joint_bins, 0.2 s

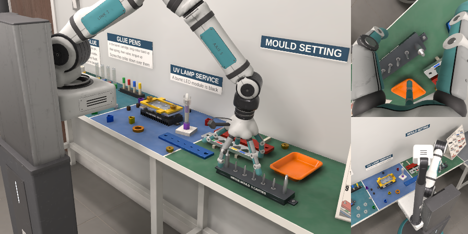R joints 55 47 94 10 45 -62, 403 -433 80, 5 14 -99, 100 -1 5, 147, tips 0 -79 146, 111 -36 131, 49 67 147, -48 67 147, -113 -37 129. Torso joints 737. Base. Camera -470 -1050 633, 64 67 -37, 72 -69 1

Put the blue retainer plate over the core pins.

124 114 142 129 124 157 212 128 130 128 128 128 128 125 124 128 131 123 128 128 128 128 128 128 128 128
